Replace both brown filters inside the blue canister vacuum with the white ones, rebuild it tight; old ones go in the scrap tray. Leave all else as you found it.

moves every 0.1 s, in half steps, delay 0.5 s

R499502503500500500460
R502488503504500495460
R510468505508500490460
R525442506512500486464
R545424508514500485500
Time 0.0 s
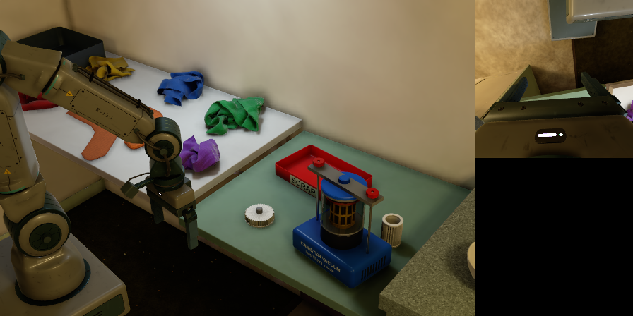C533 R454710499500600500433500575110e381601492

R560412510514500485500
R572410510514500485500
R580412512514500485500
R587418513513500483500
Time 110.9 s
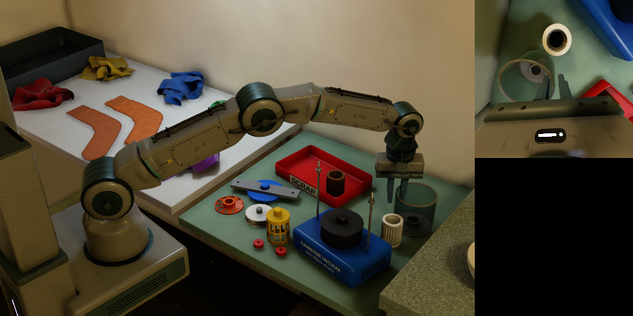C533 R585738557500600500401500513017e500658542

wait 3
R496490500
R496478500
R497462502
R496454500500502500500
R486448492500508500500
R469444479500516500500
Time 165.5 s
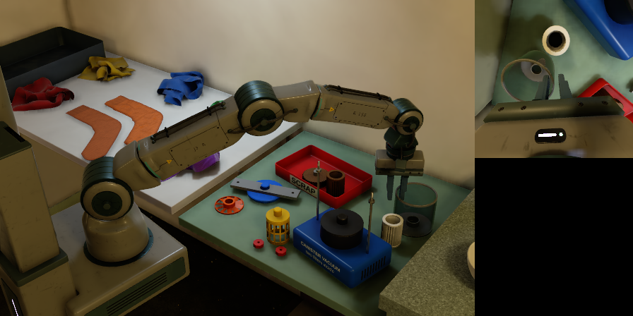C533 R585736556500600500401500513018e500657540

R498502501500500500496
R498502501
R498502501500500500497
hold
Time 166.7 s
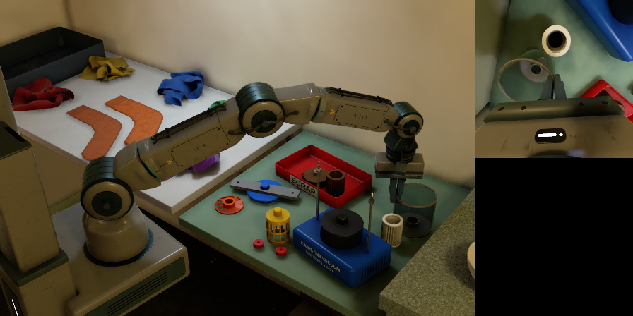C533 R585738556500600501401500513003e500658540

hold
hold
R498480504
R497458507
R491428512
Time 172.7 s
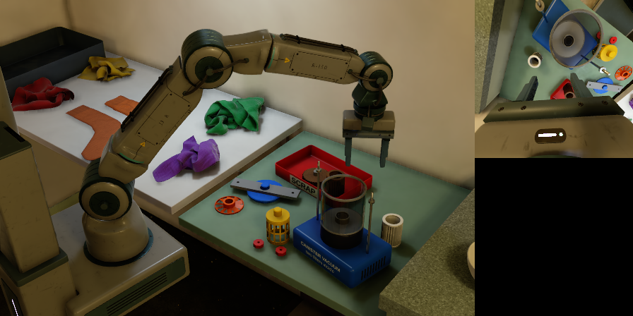C533 R564701542499600500401499513066e475623531

R515588486
R505568492
R499544498
R497520502
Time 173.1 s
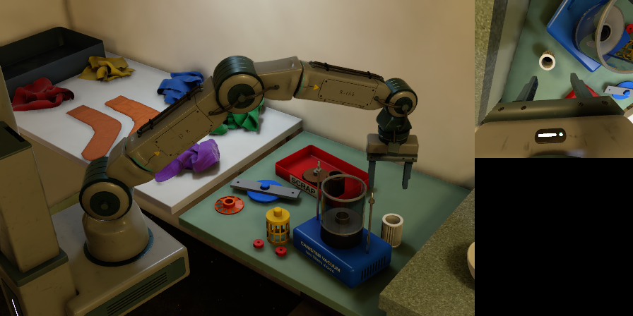C533 R576716542499600500401499513066e490638533

R498506501
hold
hold
R499518503
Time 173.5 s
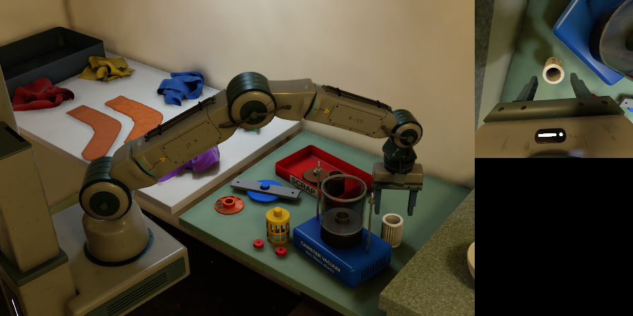C533 R580735539499600500401499513066e496647532

R500534504499498498500
R499540503
R499530503
R497516502
R498506501
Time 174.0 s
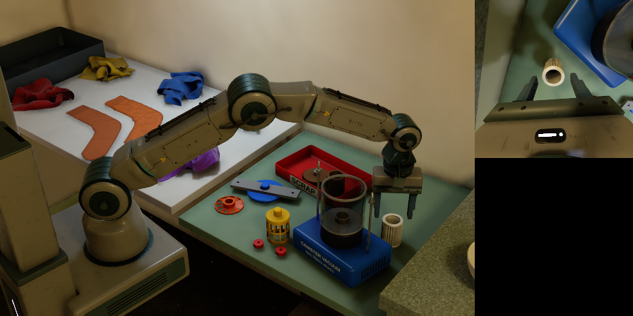C533 R580736539500600500401500513066e496648532

hold
R498502501500500500497
hold
R497502502500500500497
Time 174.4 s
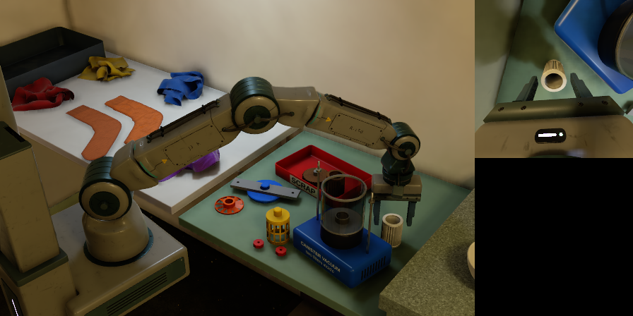C533 R580742540500600500401500512066e498651532

R498500501
R498500501500500500497
hold
R498502501500500500497
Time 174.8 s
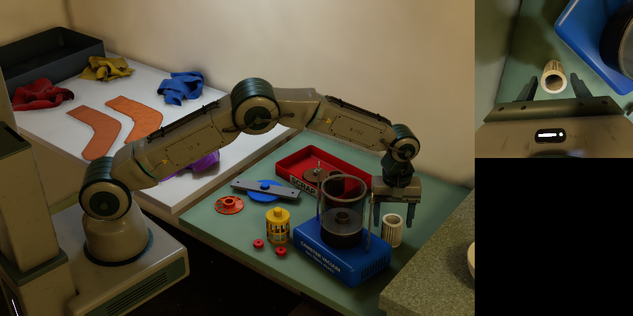C533 R580743540500600500401500512066e498651532

hold
R498500501500500500497
hold
R497500502500500500497
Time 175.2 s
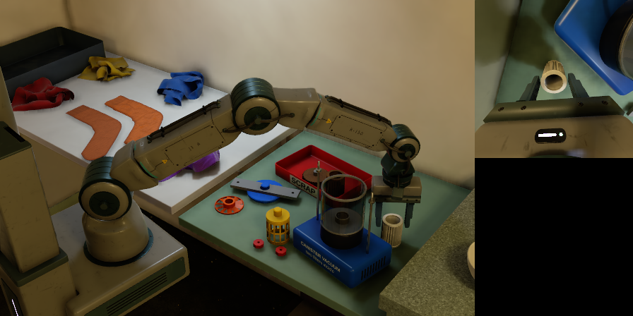C533 R580743540500600500401500512057e498651532

hold
R498502501500500500497
hold
hold
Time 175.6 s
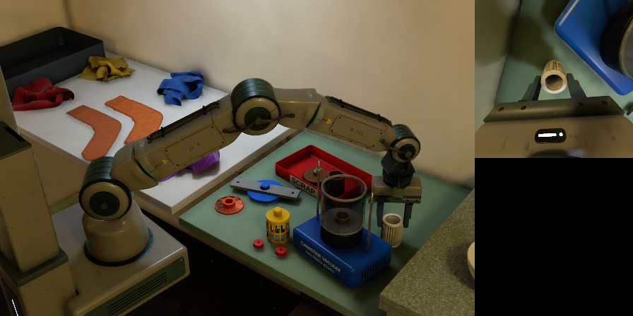C533 R580744540500600500401500512051e498651532

hold
R498480501
R498456501500504500500
R497424502499512498500
R495404503499522498500
R492390502500530500500
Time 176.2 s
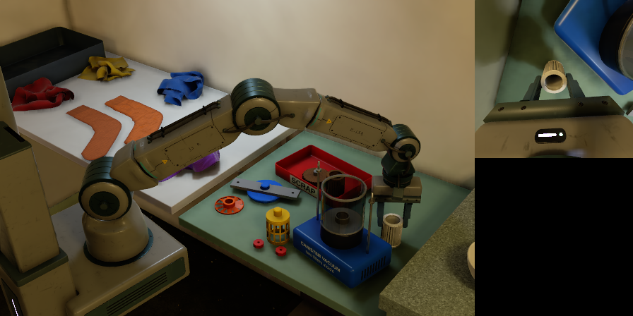C533 R580743540500600500401500512048e498651532

R488386500500536500500
R479386496500538500500
R471388494500540500500
R461392489500540500500
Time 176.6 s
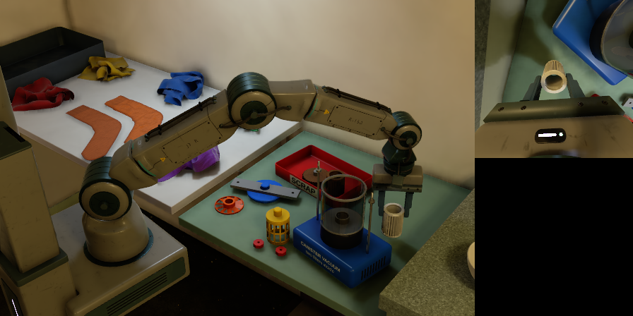C533 R580733540500600500402500518048e496648532

R451398485500538500500
R434410479500538500500
R419428474501538502500
R406460468501536502500
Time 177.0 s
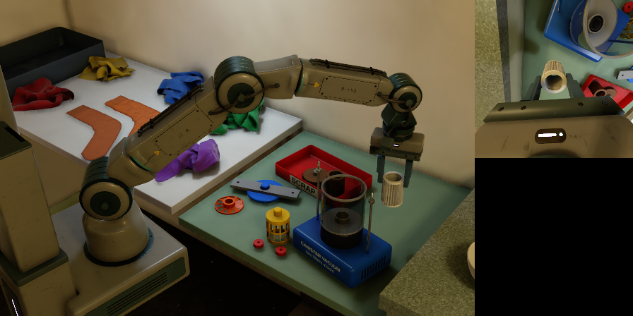C533 R577709539500600500409500542048e490639533

R404488465498530501500
R421514471498520501500
R445530479500510500500
R473550491501504502500
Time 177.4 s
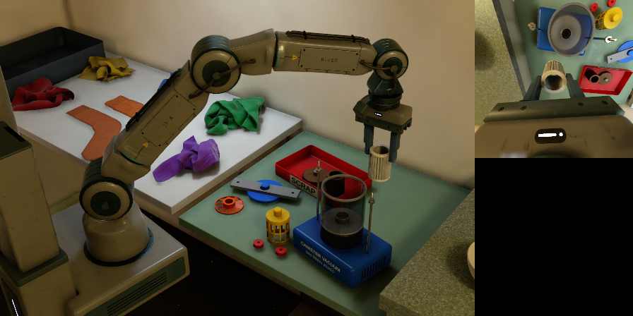C533 R566689535501600500425501566048e479626532

R489562497
R499570503
R499568503
R499560503
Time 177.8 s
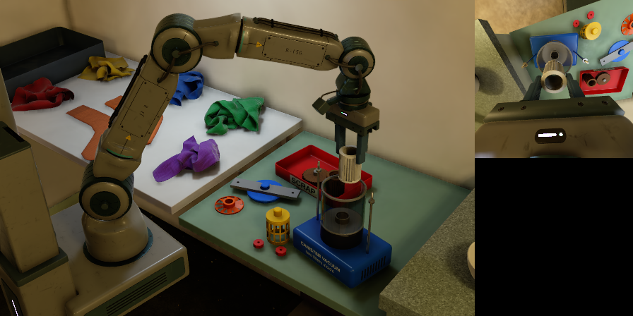C533 R549687529500600500438500579048e462614530

R499552503
R498540501
R497530502
R498516501
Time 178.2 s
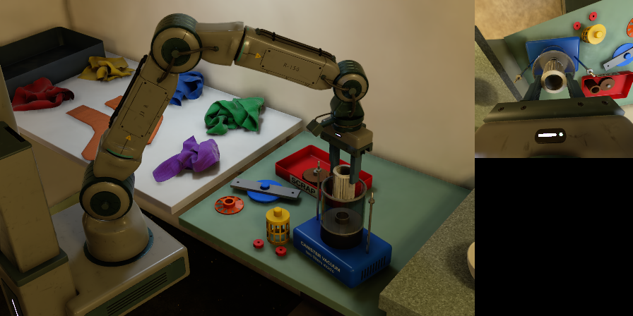C533 R547699528500600500439500580048e461613530

hold
hold
hold
hold
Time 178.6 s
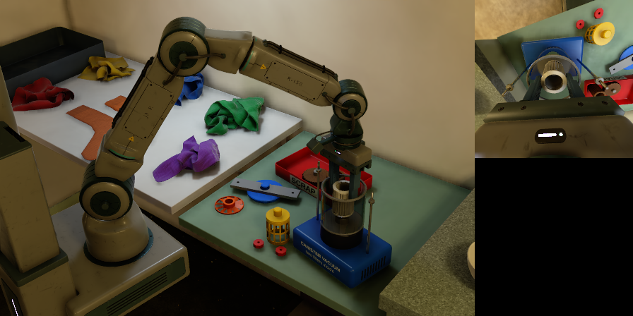C533 R547709528500600500439500579048e464615530

R498504501
R497508502
R497512502
R498512501
R498512501
R498512501
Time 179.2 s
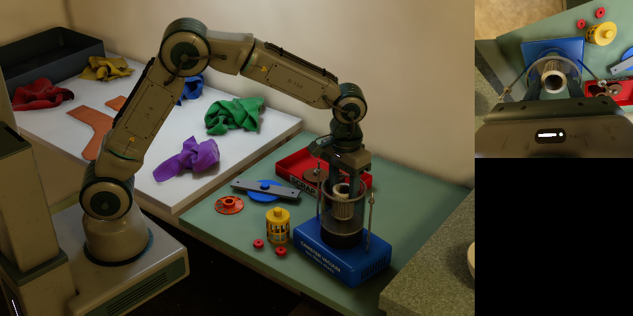C533 R547710528500600500439500579048e465616530

R499512503
R499512503
R498514501
R497512502
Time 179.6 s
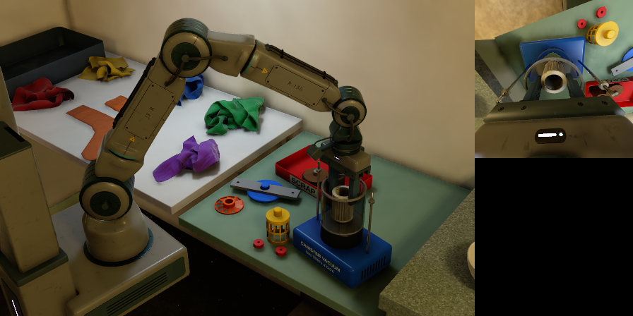C533 R547712528500600500439500579048e466616530

R498508501
hold
R498502501
hold
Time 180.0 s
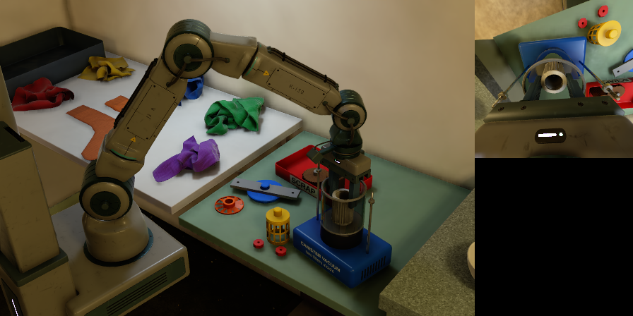C533 R547715528500600500439500579048e467617530

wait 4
R498502501500500500510
hold
hold
hold
R498490504
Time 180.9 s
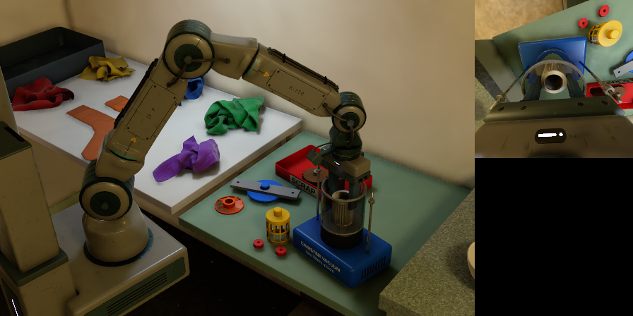C533 R547715528500600500439500579048e467617530

R498478504
R498464501
R498458501
R498452501
R495452503
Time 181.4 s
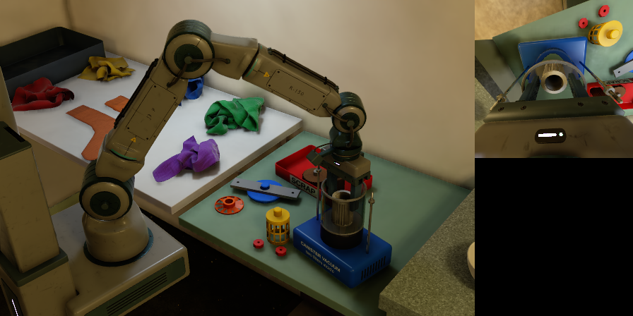C533 R547715528500600500439500579058e467617530

R481456504
R465460507
R436472518
R414488529499500498475
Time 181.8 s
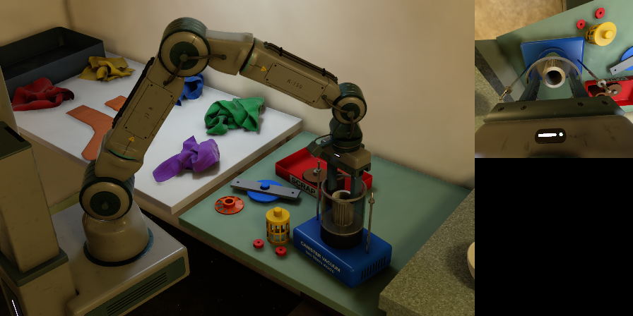C533 R547709528500600500439500579058e464615530

R404514539
R408534544
R420556546
R429568545
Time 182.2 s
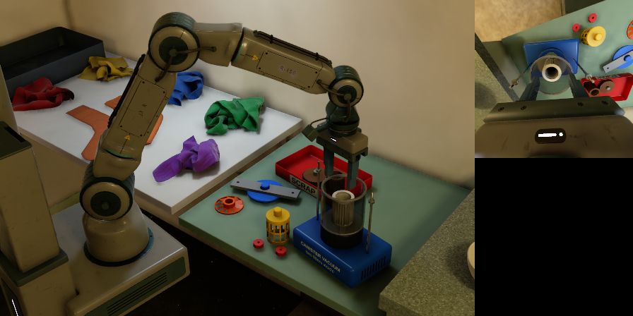C533 R544699528500600500439500579058e459612530

R441580545
R451586543
R463588536
R476582526
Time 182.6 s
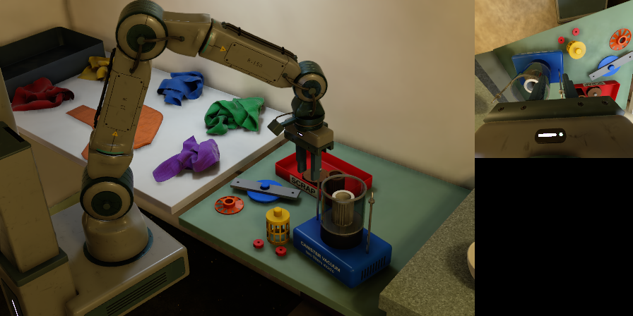C533 R528700534501600500439501579033e444606531

R488562514
R495542508
R497522502
hold
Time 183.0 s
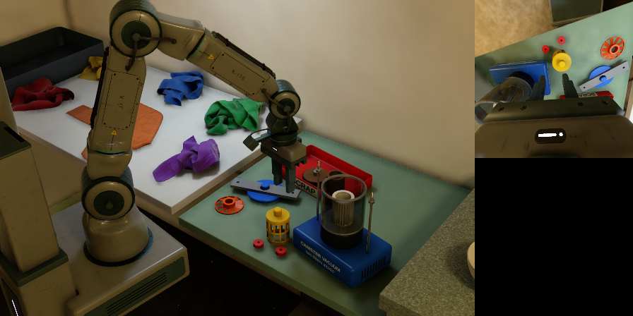C533 R514714543501600500439501579033e442605533

hold
hold
R501516502500498500500
R501532502
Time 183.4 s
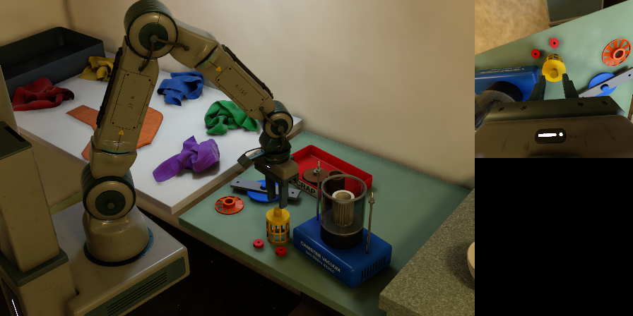C533 R510729547500600500439501579033e448608536

R501538502
R499528503
R498516501
hold
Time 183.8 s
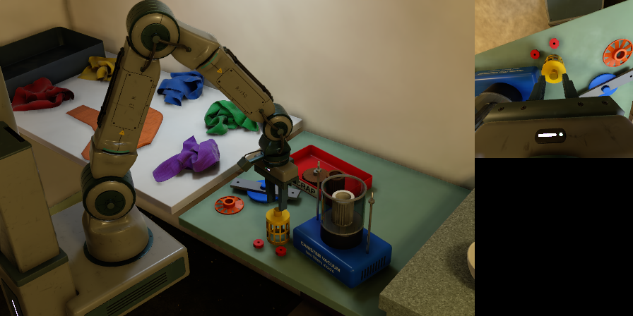C533 R510730547500600500439501579033e449608536

R498502501
R498502501500500500481
hold
hold
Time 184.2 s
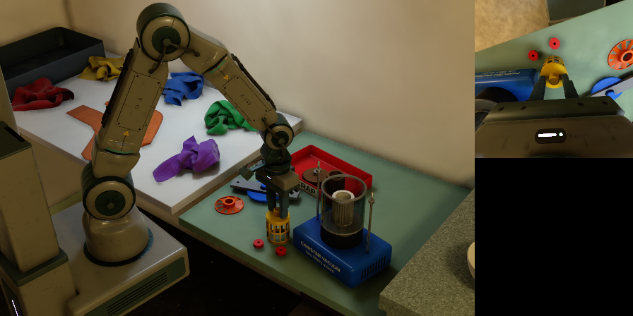C533 R510737548500600500439500579033e453610537

hold
hold
hold
R499482503
R498460501
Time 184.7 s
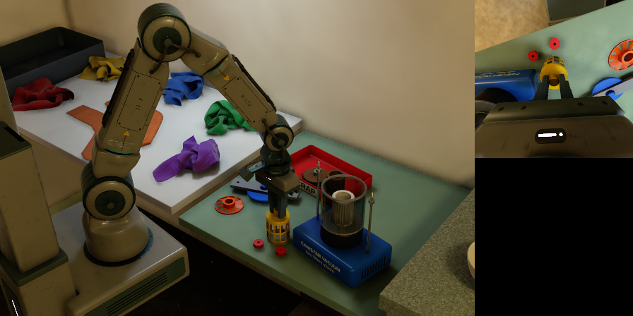C533 R510737547500600500439500579019e454610537

R497434499
R498416497
R502402492
R503396486
R508396483
R515398479
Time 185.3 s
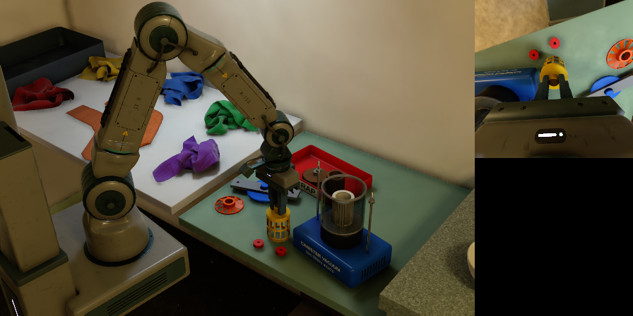C533 R510733547500600500439500579019e451609536

R524402474
R533406470498502501500
R548416467
R560426464
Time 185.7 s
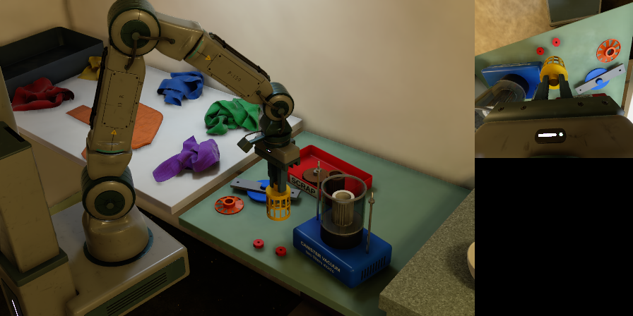C533 R511714546500600500439500579019e439604532

R576442463
R586458464
R592480470
R589500474
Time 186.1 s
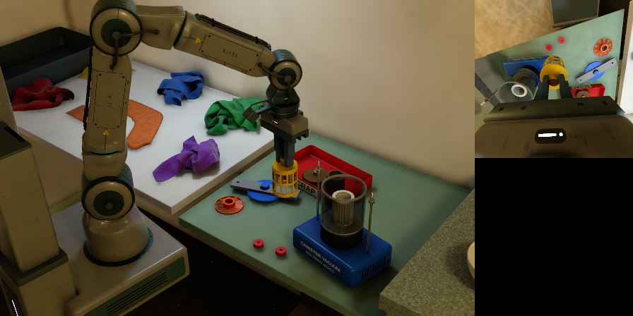C533 R516693540500600500439500579019e433603530

R571516483
R548530490
R522540498
R505546501
